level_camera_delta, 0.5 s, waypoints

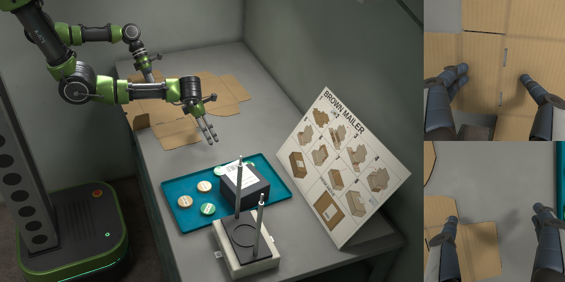R -21 965 1173, 33 95 1, 35 -12 -93, 126, tips 0 -75 146, 12 74 147, -12 75 146. L -255 994 1513, 21 97 12, 38 3 -92, 91, tips 0 55 145, 12 -53 147, -12 -53 146. Base. Camera 1814, 0 66 75, 100 0 0

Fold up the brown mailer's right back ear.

R524504495500499499500t500500500i500500500m500500500 L498512499499500500503t500503500i500499500m500501501 B500500500
